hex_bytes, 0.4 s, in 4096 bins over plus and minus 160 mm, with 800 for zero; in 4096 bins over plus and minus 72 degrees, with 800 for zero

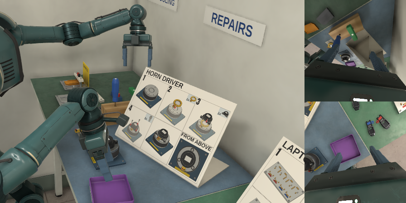R -72 561 761, 34 94 -2, 9 -5 -99, 85. L -23 454 1341, 6 95 -31, 97 -13 -21, 94. Base. Camera 707, 4 42 91, 100 -9 0

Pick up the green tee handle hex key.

8008008008008008003A38427638F78F48D9B3F254800800800
